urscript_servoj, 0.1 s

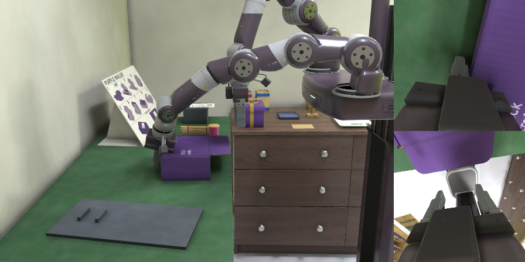R joints -30 46 -13 125 0 22 30, 373 -9 163, -1 0 -100, -1 -100 0, 70. L joints -9 85 8 33 28 40 -103, 656 28 30, 22 -33 -92, -97 1 -24, 0. Torso joints 778. Base. Camera 495 1422 561, 2 -96 -29, -100 -1 -2
servoj([-0.5208, 0.8006, -0.2202, 2.1836, 0.0061, 0.3884, 0.5219]) # right
rq_move(66) # right
servoj([-0.1567, 1.4891, 0.1421, 0.5838, 0.4802, 0.6944, -1.8022]) # left
rq_move(255) # left
set_torso([0.778])
set_base([0.000, 0.000, 0.0000])

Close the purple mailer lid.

servoj([-0.4817, 0.9199, -0.1995, 2.0801, 0.0065, 0.3527, 0.4824]) # right
servoj([-0.1530, 1.4994, 0.1563, 0.5761, 0.5182, 0.6699, -1.8413]) # left
